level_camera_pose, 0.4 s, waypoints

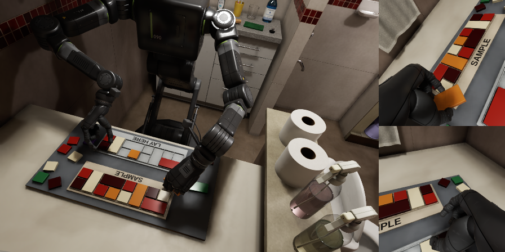R -241 645 498, 32 86 -40, -82 3 -57, 27, tips 14 18 125, 15 75 125, 7 44 74, -10 40 66, -22 40 59. L 25 649 361, -8 98 16, 74 -5 67, 19, tips 15 -22 124, 15 -70 125, 6 -44 68, -10 -41 60, -22 -40 55. Base. Camera 1515, 8 72 69, 99 -11 0
R440661374532586460418503443027t500500500i500500500m500500500r500500500l500500500 L506662340492598516574495567019t500500500i500500500m500500500r500500500l500500500 B500500500

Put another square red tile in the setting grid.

R420662375509589454401502485026 L496663359504598520597491525004t500494499i501506499m500500499l500499499 B500501500
